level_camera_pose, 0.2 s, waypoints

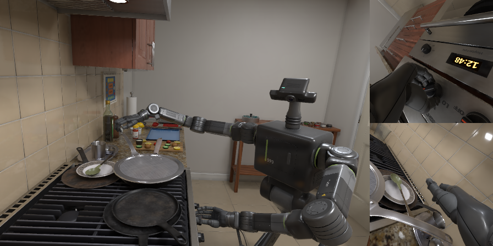R -315 350 1183, -40 88 -25, -65 -47 -60, 0, tips 64 96 80, 23 80 105, 5 84 111, -14 78 106, -32 69 91. L 86 614 846, -100 -1 -3, 3 -49 -87, 30, tips 15 -24 124, 22 -70 125, 4 -69 125, -12 -64 122, -28 -66 109. Base. Camera 1417, 1 22 98, 100 -6 0
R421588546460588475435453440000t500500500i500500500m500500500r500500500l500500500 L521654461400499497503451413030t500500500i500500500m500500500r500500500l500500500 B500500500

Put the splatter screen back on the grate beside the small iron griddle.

R421587546460588473435453441000t500499499 L521654462400499497503451413015t505458482i498526491m501514495
